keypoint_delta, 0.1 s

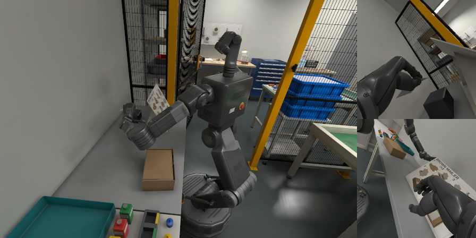R 118 594 1270, -25 93 -28, -63 -37 -68, 40, tips 15 19 125, 21 74 125, 4 74 125, -12 75 122, -28 77 109. L -302 529 1054, -9 44 89, 5 90 -44, 0, tips 14 -40 124, 23 -49 125, 6 -52 125, -10 -43 56, -22 -42 51. Base. Camera 1523, 3 49 87, 100 -5 0

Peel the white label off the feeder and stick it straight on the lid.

R500500500t500500500i500499500m500500500r500500500l500500500 L515496452507500501507500501t503486495i498506498m500506497r500500500l501501501 B500500500
